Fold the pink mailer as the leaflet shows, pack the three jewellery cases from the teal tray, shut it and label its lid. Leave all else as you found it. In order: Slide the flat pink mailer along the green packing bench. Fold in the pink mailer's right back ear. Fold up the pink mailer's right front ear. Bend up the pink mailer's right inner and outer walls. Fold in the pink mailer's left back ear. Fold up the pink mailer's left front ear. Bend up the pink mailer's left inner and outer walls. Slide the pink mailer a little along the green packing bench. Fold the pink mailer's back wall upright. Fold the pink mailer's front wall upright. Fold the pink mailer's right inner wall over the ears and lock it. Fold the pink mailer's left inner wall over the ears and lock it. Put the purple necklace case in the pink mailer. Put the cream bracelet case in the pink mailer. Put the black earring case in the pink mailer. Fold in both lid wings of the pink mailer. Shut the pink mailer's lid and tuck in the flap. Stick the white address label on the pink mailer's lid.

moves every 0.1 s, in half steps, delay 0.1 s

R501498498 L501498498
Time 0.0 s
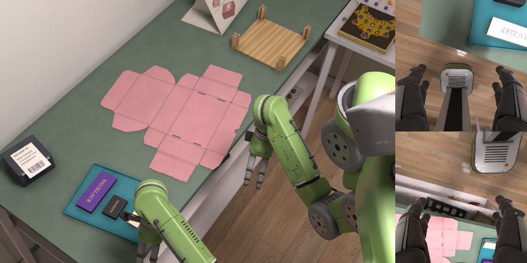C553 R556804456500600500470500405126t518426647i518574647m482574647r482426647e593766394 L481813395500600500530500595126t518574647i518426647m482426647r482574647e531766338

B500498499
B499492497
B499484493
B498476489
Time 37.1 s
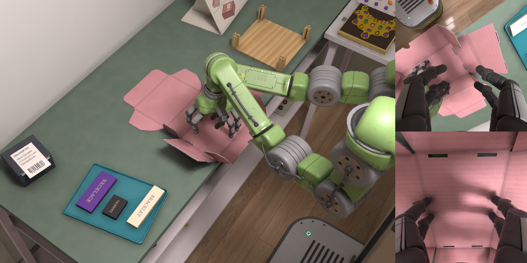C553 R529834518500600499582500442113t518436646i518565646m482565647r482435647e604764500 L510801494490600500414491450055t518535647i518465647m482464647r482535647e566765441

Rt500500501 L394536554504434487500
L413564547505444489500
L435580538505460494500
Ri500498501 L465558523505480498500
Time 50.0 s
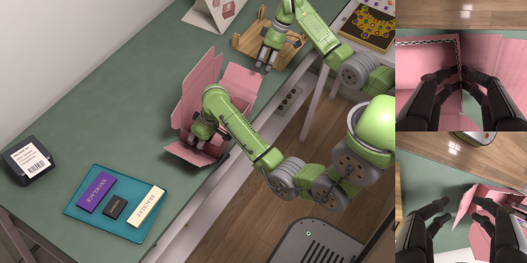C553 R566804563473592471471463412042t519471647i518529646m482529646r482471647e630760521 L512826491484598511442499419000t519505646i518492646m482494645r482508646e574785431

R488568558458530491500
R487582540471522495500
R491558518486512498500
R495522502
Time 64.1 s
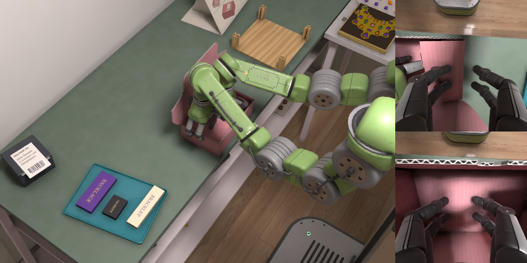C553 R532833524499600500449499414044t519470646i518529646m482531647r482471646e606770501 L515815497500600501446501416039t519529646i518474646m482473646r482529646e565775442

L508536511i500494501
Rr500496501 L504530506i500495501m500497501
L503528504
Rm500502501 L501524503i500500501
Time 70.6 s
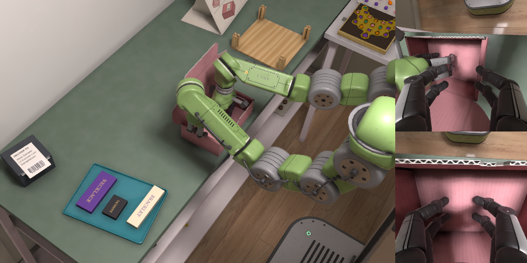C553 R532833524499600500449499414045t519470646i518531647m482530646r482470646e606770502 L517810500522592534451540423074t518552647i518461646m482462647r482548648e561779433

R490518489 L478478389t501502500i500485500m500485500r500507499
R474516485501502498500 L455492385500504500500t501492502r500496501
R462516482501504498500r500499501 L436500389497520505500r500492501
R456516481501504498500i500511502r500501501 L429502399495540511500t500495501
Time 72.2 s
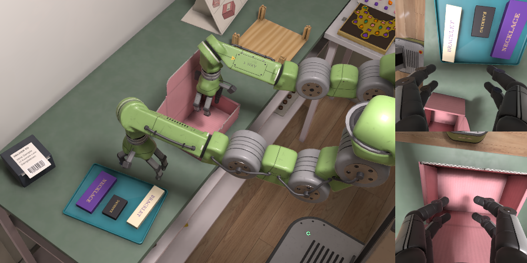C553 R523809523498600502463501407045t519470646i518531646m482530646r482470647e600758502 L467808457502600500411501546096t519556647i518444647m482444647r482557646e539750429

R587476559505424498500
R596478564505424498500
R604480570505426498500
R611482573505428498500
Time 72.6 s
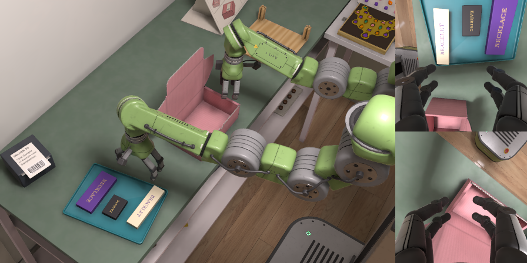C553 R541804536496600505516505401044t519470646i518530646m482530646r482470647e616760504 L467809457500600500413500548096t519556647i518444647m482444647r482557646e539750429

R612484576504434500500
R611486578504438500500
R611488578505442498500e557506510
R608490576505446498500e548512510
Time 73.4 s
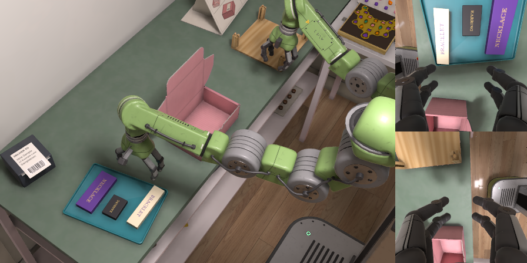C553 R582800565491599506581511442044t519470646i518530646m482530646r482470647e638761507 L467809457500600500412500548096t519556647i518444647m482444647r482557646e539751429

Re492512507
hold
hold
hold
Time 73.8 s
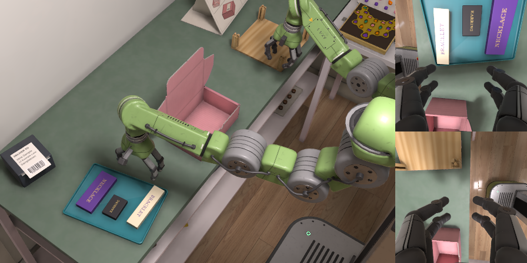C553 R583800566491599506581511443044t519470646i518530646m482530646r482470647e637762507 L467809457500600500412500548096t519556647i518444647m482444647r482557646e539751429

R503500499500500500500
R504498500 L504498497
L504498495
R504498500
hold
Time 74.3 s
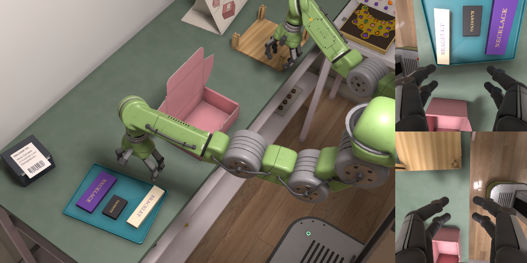C553 R583800566491599506581511443044t519470646i518530646m482530646r482470647e638762507 L467809457500600500412500548096t519556647i518444647m482444647r482557646e539751428

L503498499
hold
B502502500
B509511500
B520523500
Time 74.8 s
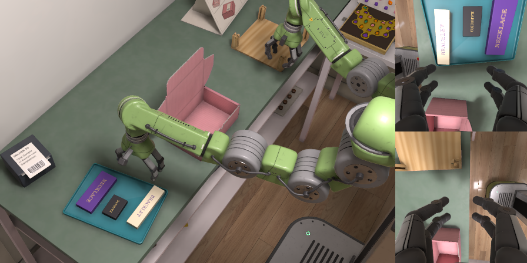C553 R582800566491599506581511443044t519470646i518530646m482530646r482470647e635762507 L466808456499600500412499548096t519556647i518444647m482444647r482557646e537751428

B529533500
B535540500
B537542500
B535539500
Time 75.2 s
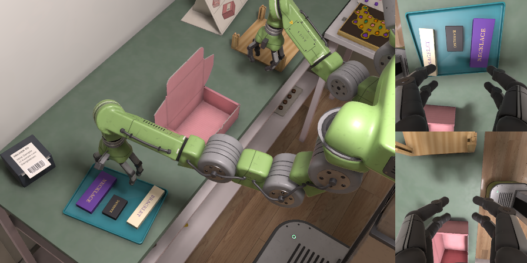C553 R560800560491599506581511443044t519470646i518530646m482530646r482470647e615762502 L444809451500600500412500548096t519556647i518444647m482444647r482557646e516751423

B527531500
B517520500
B506508500
hold
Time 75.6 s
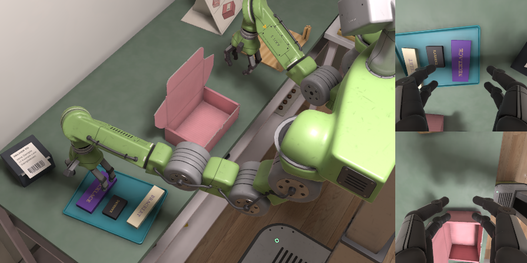C553 R547800557492599506581510443044t519470646i518530646m482530646r482470647e603762498 L431809448500600500412500548096t519556647i518444647m482444647r482557646e505751420

hold
hold
hold
hold
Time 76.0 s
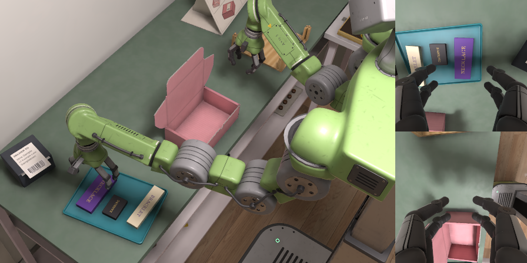C553 R550800557491599506581511443044t519470646i518530646m482530646r482470647e603762499 L434808448500600500412500548096t519556647i518444647m482444647r482557646e505751420

hold
hold
L507494499
hold
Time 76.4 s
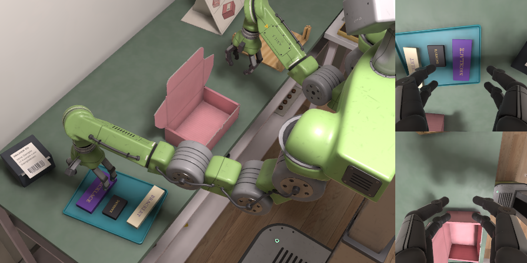C553 R549800557491599506581511443044t519470646i518530646m482530646r482470647e603762498 L433809448500600500412500548096t519556647i518444647m482444647r482557646e505751420

L503506499t500498500i500504500m500503500r500496500
L498540499t500496500i500505500m500505500r500494500
L496572498t500496500i500505500r500494500
L498584499t500497500i500505500m500505500r500494500
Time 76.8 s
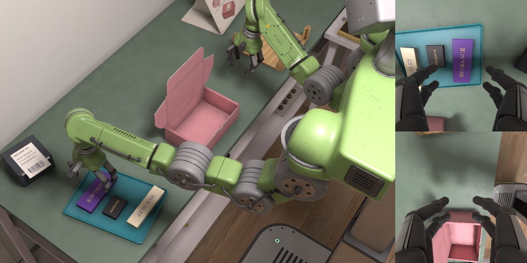C553 R549800557491599506581511443044t519470646i518530646m482530646r482470647e603762498 L433814448500600500412500548090t519553647i518448646m482447647r482553646e505753420

L500578500t500498500i500505500m500505500r500494500
L503556499t500498500i500505500m500505500r500494500
L503534499t500497500i500505500m500505500r500494500
L501524498t500496500i500505500m500505500r500494500
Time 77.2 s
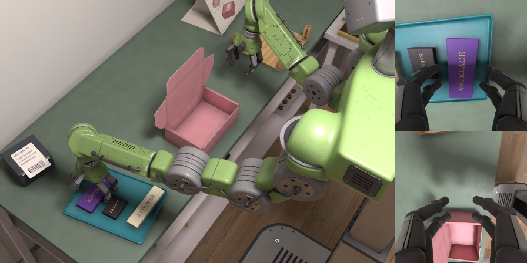C553 R549800557491599506581511443044t519470646i518530646m482530646r482470647e603762498 L432830448500600500412500548080t519550647i518454646m482453647r482545646e504759420

L503522499t500496500i500505500m500505500r500494500
L503512499t500496500i500505500m500505500r500495500
Lt500496500i500505500m500505500r500495500
Lt500496500i500505500m500505500r500495500
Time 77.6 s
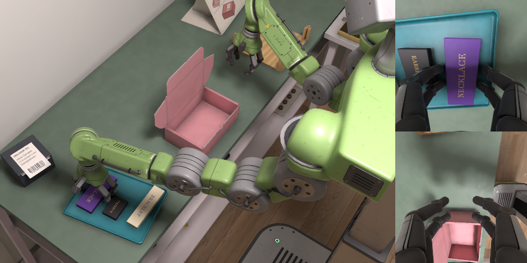C553 R549800557491599506581511443044t519470646i518530646m482530646r482470647e603762498 L432833448500600500412500548071t519546647i518459646m482458647r482540646e504760420

Lt500495500i500505500m500505500r500495500
Lt500495500i500505500m500505500r500495500
Lt500495500i500505500m500505500r500495500
L501490498t500495500i500505500m500501500r500500501
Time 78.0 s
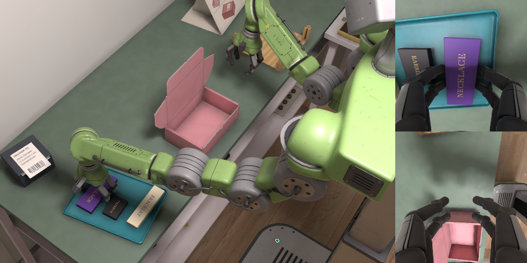C553 R549800557491599506581511443044t519470646i518530646m482530646r482470647e603762498 L432833448500600500412500548059t519539647i518464647m482463647r482535646e504760420

L504476497t500495500i500499500r500501500
L512446497t500495500m500499500
L527420495i500507499m500507499r500493499
L555408491t500491498i500519496m500518496r500483496
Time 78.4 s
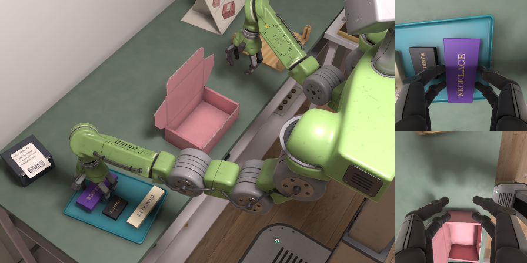C553 R549800557491599506581511443044t519470646i518530646m482530646r482470647e603762498 L434823448499600500412499548055t519535647i518463647m482464647r482535646e507759419

L584414491498504499500t500485496i500529492m500526493r500475493
L606432496499506497500t500483496m500521494r500479494
L620452504499506497500t500479495i500529492m500515496r500484496
L625470516499506497500t500479495m500507499r500492499
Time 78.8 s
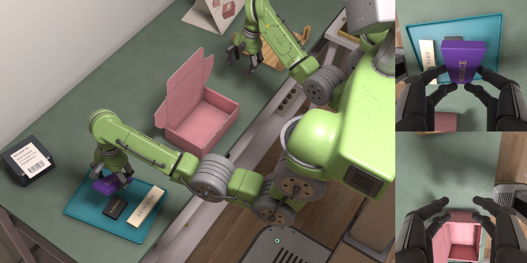C553 R549800557491599506581511443044t519470646i518530646m482530646r482470647e603762499 L455808447499600500414499551051t519535646i518468646m482489640r482510640e525761415

L624482528499506497500r500497500
L619492544499506497500
L615498557499506497500
L607502573e547502509
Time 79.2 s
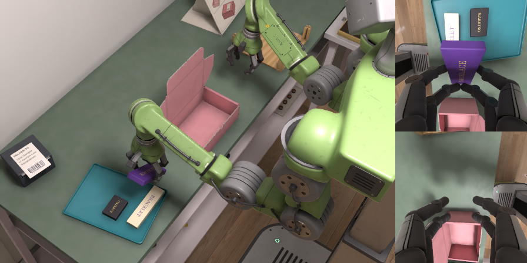C553 R549800557491599506581511443044t519470646i518530646m482530646r482470647e603762499 L480806456498600500416498555051t519535646i518468646m482492640r482507640e542764413

L599506585500504496500e531502519
L586508594e517502528
Re499500502 L578510602e507508541
L569510606
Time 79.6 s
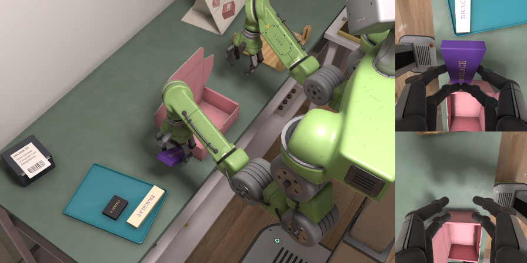C553 R549800557491599506581511443044t519470646i518530646m482530646r482470647e603762499 L498807475499600500417500556051t519535646i518468646m482492640r482507640e547765419

L564512611
L557512616
L553514616
L548516618
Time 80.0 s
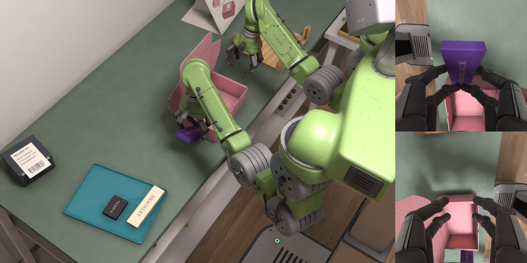C553 R549800557491599506581511443044t519470646i518530646m482530646r482470647e603762498 L510811499500600499417501556051t519535646i518468646m482492640r482507640e545765434

L541516608
L526510566
hold
hold
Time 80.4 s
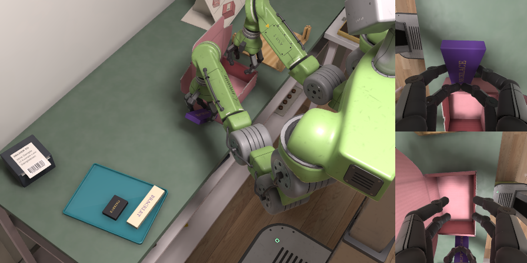C553 R549800558491599506581511443044t519470646i518530646m482530646r482470647e603762498 L516813515500600499417501556051t519535646i518468646m482492640r482507640e545764445

hold
hold
hold
L500500500
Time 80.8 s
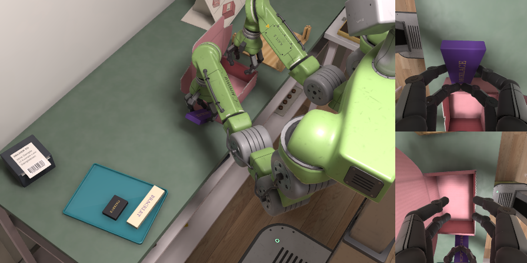C553 R549800557491599506581511443044t519470646i518530646m482530646r482470647e603762498 L516813514500600500417500556051t519535646i518468646m482492640r482507640e545764444

L498500499
hold
hold
R502498501t500499500i500501500m500502500r500499500 L500500496
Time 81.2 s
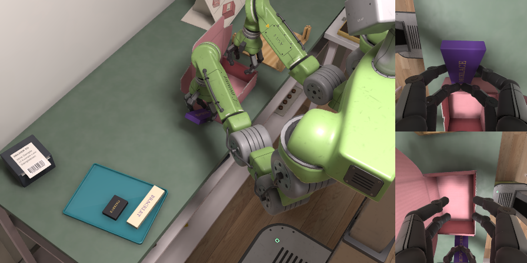C553 R549800557491599506581511443044t519470646i518530646m482530646r482470647e603762498 L515813515500600500417500556051t519535646i518468646m482492640r482507640e545765444

R515500529500498504500t500493500i500507500m500507500r500493500 L495508491
R528502558500498509500t500488500i500512500m500512500r500488500 L493518488
R532506571501498512500t500486500i500515500m500515500r500485500 L493528488
R533512574503498512500 L494532488
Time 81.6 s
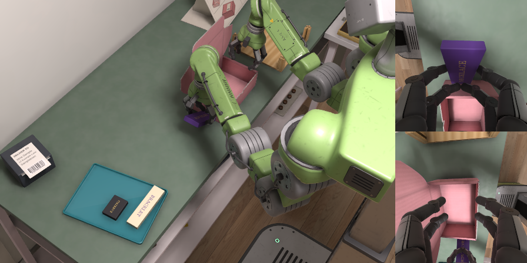C553 R553801568486599506581515444065t519459646i518540646m482540646r482460647e604762504 L514817513500600500417500556051t519535646i518468646m482492640r482507640e545767443

R530520572504496515500i500506500m500506500 L494530486503500499500
R524528569503496517500 L491526482506500496500
R517540561504496520500 L489524481510500494500
R507554550505496522500 L488524479510500494500
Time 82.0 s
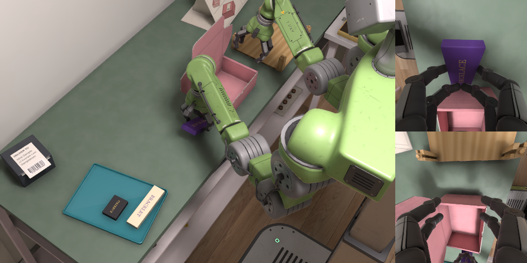C553 R558806582476597506581524446075t519454646i518546646m482546646r482454647e605765510 L512823511502600503417500556051t519535646i518468646m482492640r482507640e545770440

R495566533504496520500 L489526481510500494500
R485572517503498512500 L492526485510500494500
R478576505 L493522488510500494500
R475572497503500504500 L496518489507500495500
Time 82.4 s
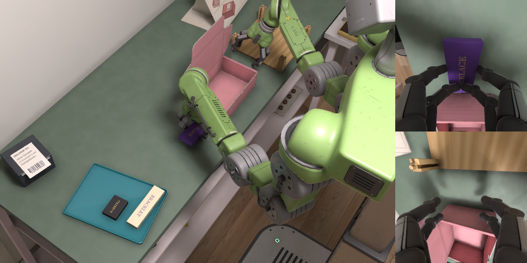C553 R555822589465593506579533448076t519454646i518546646m482546646r482454647e607772514 L510829508508599511417500556051t519535646i518468646m482492640r482507640e544776434

R482546491 L497516492506500496500
L497516492504500497500
L498510495503500499500
L500502496
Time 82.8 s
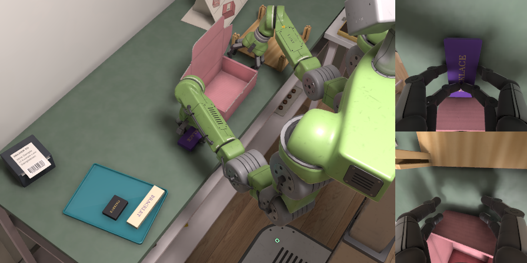C553 R553828588464593507578535448076t519454646i518546646m482546646r482454647e607775513 L510832507510598514417500556051t519535646i518468646m482492640r482507640e544778432

hold
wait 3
R499498497
R497496496
hold
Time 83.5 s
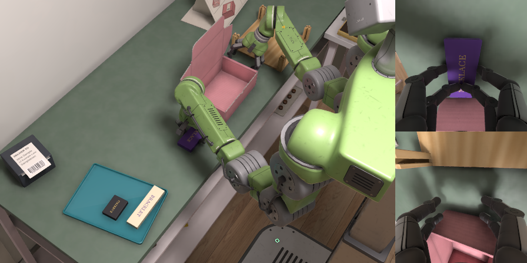C553 R553828588464593507578535448076t519454646i518546646m482546646r482454647e607775513 L510832507510598514417500556051t519535646i518468646m482492640r482507640e544778432

hold
hold
Lt500514500i500490501m500491504r500509504
Lt500516500
Lt500518500m500491504r500509504
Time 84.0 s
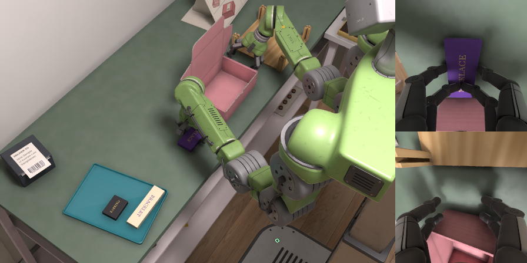C553 R553828588464593507578535448076t519454646i518546646m482546646r482454647e607775513 L510832507510598515417500556057t519539647i518466647m482490642r482510642e544778432

Lt500508499i500491500m500491503r500509503
Lt500498500i500495499m500491503r500509503
Lt500493500i500498499m500490503r500510503
Lm500490502r500510502
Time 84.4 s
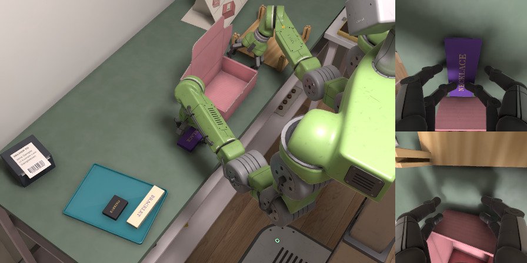C553 R553828588464593507578535448076t519454646i518546646m482546646r482454647e607775513 L509831507510598515417500556078t519550646i518456647m482484644r482517644e544778432

Lm500490503r500510503
hold
hold
L503502495m500496501r500504501
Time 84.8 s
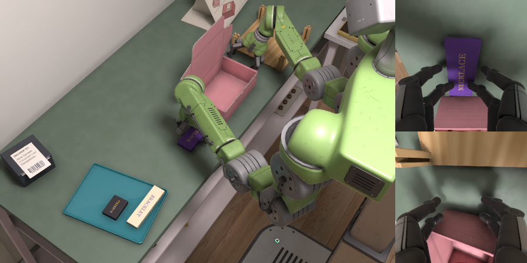C553 R553828588464593507578535448076t519454646i518546646m482546646r482454647e606775513 L509831507510598515417499556073t519545646i518456646m482479645r482522645e544777432

L503498495m500501499r500499499
L502496496497500501500t500501500i500499500m500501499r500499499
L499494497t500502500i500498500m500500499r500500499
L501494498496500503500t500506500i500495500m500488501r500512501
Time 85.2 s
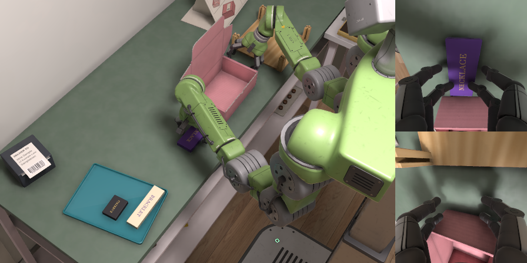C553 R553828588464593507578535448076t519454646i518546646m482546646r482454647e606775513 L510831507509599514417500556074t519545646i518456646m482479645r482522645e544777432

L501496498494500504500t500503500i500497500m500481502r500519502
L501496498493500505500t500501500i500499500m500481502r500519502
L501496498493500505500t500497500i500502500m500487501
L501498498493500505500t500496500i500503500r500506500
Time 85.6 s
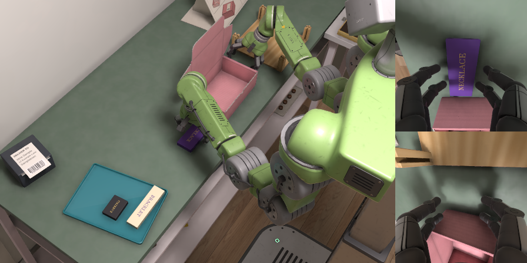C553 R553828588464593507578535448076t519454646i518546646m482546646r482454647e607775513 L509830507506599509417500556079t519548647i518453646m482459647r482541647e544776434

L501498498494500504500t500496500
L501498498494500504500t500497500
L501498498494502504500
L501498498494502504500
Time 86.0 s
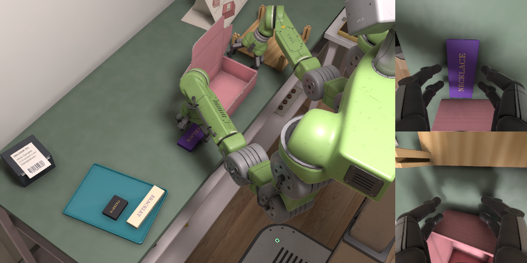C553 R553828588464593507578535448076t519454646i518546646m482546646r482454647e607775513 L509830507503600504418500557073t519544647i518455646m482457647r482543647e544774436

L501498498495500506500
L501500498496500505500
L499504497496500503500
L499510497
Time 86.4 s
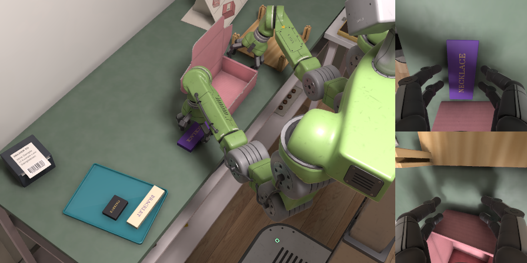C553 R553828588464593507578535448076t519454646i518546646m482546646r482454647e607775513 L509830507500600500418500557073t519544647i518455646m482457647r482543647e544774438

L501514498
L501516498
L501514498
L502508496
